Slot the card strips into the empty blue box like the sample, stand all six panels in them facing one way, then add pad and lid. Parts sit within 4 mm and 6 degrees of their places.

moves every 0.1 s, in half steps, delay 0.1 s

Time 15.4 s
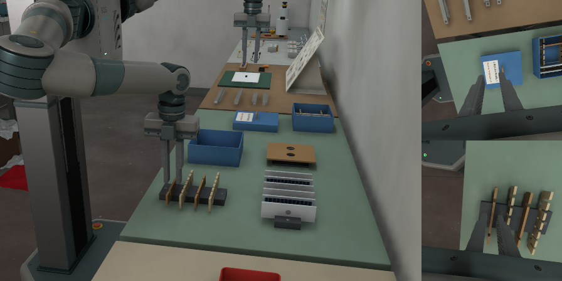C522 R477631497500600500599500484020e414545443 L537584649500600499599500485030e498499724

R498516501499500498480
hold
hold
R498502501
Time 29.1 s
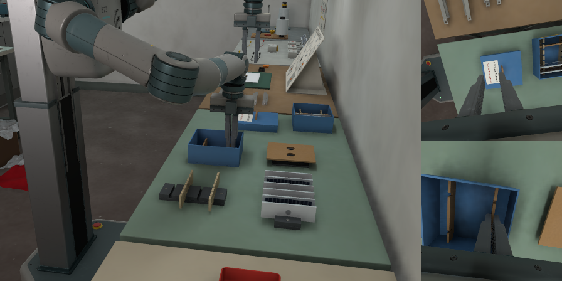C522 R517635559499600500599501484004e478559484 L537584650500600499599500485030e498498723

hold
R498500500
hold
hold
R498500500500500500510
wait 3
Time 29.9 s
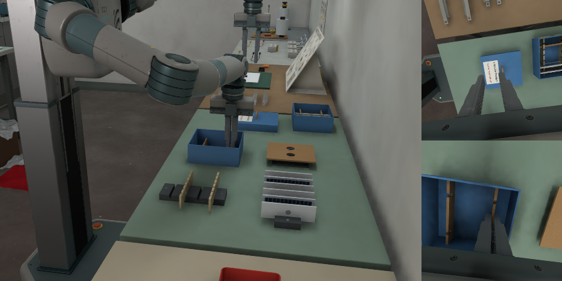C522 R517636559500600500599500484004e478560484 L537584650500600499599500485030e498498723

hold
hold
R498490500
R498478500
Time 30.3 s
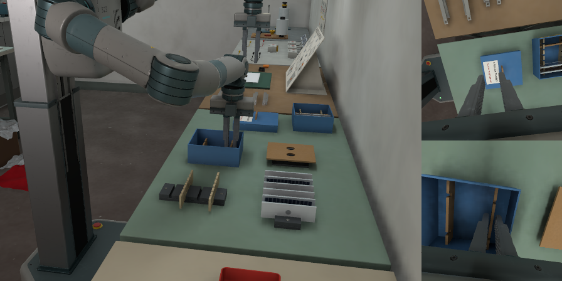C522 R517637559499600500599501484014e478560484 L537584650500600499599500485030e498498723

R498454500
R498424500
R487408478
R469412441
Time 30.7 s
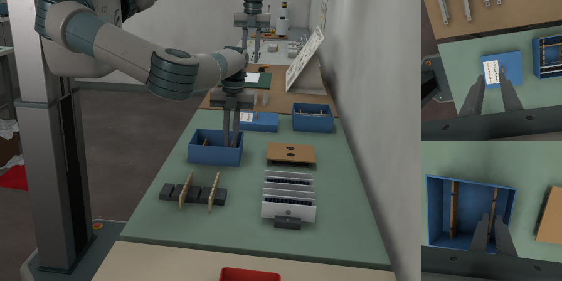C522 R517629559500600500599500484014e478557483 L537584650500600499599500485030e498498723

R450434399e430456413
R433462369e400468394
R425482350e377474386
R421494343e362480388
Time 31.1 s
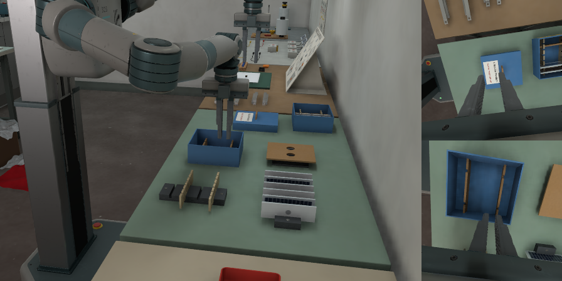C522 R510619544500600500599500484014e470550472 L537584650500600499599500485030e498498723

R419498341500500500506e350480396
R419498341
R419498342
R422498347
